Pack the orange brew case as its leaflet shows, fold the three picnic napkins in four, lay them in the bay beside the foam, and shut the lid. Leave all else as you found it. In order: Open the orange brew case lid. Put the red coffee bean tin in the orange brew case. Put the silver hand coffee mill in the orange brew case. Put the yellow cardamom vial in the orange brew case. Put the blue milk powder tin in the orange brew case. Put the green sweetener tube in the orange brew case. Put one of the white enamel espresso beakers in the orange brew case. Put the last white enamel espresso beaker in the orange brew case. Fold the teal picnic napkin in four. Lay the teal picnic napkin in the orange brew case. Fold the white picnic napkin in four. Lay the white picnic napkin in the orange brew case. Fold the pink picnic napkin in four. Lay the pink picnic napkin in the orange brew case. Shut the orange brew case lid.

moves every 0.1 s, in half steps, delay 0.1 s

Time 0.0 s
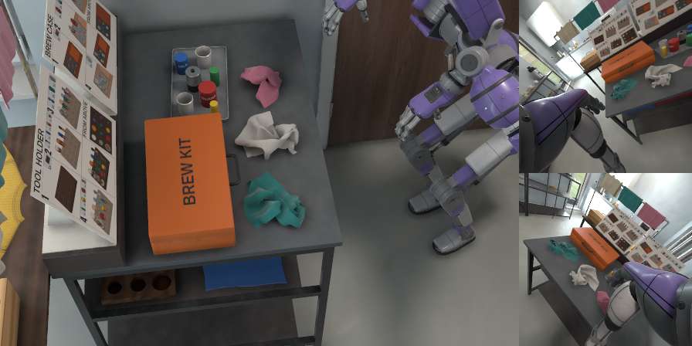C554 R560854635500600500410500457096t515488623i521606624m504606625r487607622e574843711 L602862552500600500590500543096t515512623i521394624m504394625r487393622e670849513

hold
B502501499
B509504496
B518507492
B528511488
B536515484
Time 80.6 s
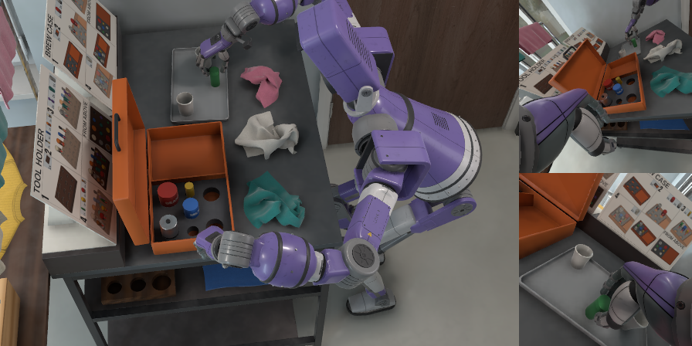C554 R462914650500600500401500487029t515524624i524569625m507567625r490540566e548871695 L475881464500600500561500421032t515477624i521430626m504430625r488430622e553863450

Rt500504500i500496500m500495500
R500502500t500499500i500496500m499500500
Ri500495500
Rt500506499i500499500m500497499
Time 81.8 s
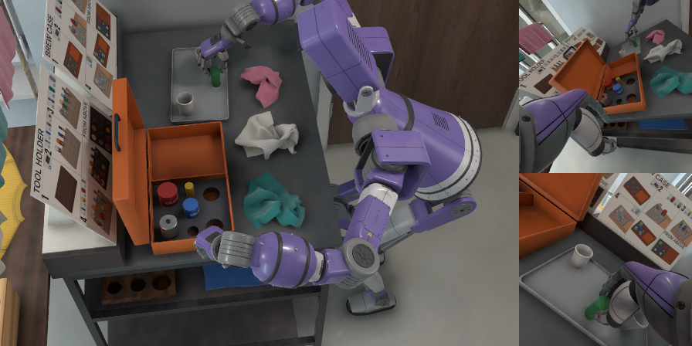C554 R462914650500600500401500487024t515526624i524565625m506565625r490540561e548871695 L475881464500600500561500421032t515477624i521430626m504430625r488430622e553863450

Rm500493498r500501497
hold
R500492500r500501498
R500478500
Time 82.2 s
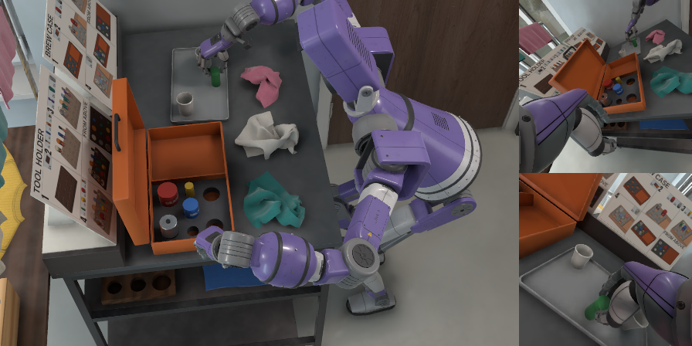C554 R462914650500600500401500487023t516526624i524565625m506565626r490541557e548871695 L475881464500600500561500421032t515477624i521430626m504430625r488430622e553863450

R497456500
R500436500r500501499
R500420494500498500500
R499420483500494500500
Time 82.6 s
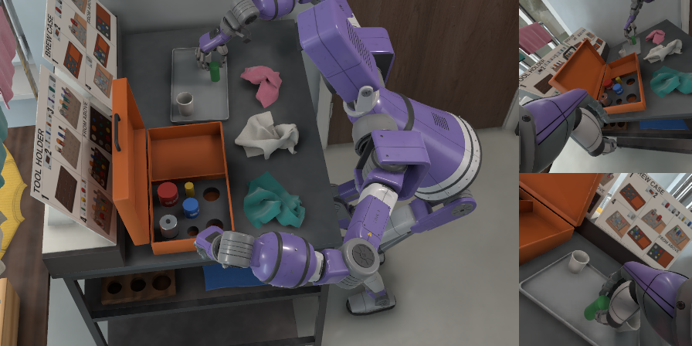C554 R462904650500600500401500487023t516526624i524565625m506565626r490542556e547870695 L475881464500600500561500421032t515477624i521430626m504430625r488430622e553863450

R497430462500492500500
R495452441500492500500
R495472424500492500500
R494488418500490500500
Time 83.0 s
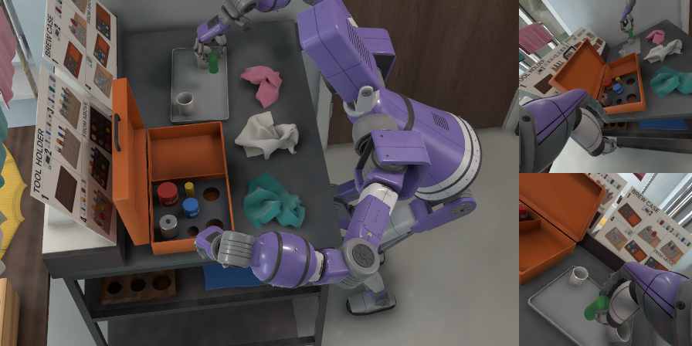C554 R462891640500600500402500482023t516526624i524565625m506565626r490542556e538867691 L475881464500600500561500421032t515477624i521430626m504430625r488430622e553863450

R493496417500488500500
R494500415500486500500
R494502415500486500500
R496502417500488500500
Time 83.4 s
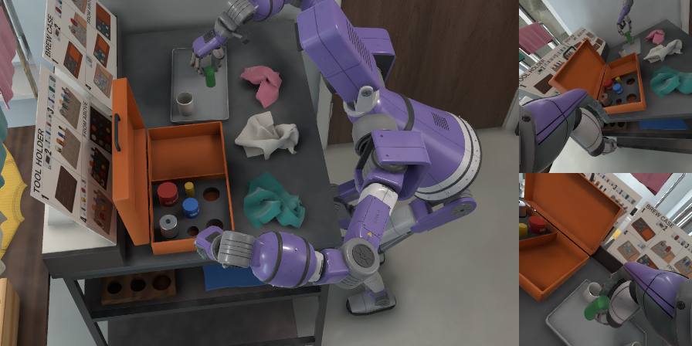C554 R460890623500600500404500473023t516526624i524565625m506565626r490542556e526865686 L475881464500600500561499421032t515477624i521430626m504430625r488430622e553863450

R494500415500488500500e458460466 Le500502500
R494500415497486500500
R494498418499486501500
R496502419500488500500t501513496i499494498m499492496r500501500
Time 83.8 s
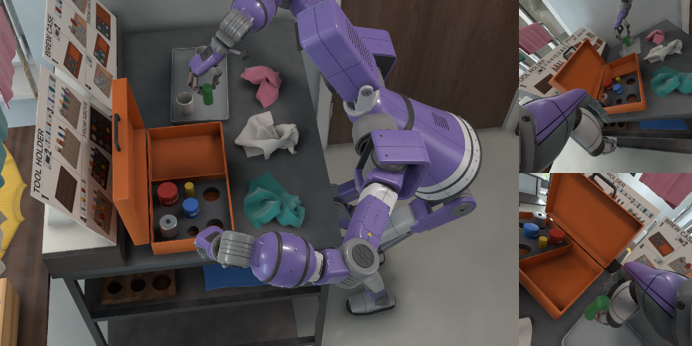C554 R459890606500600500407500464023t516526624i524565625m507565626r490542556e516859678 L476880464500600500561500421032t515477624i521430626m504430625r488430622e553863450

R493498417500488500500
R493500414499488501500t501513497
R494500415499488501500m500493498e457484446
R496500419500488500500e461480445
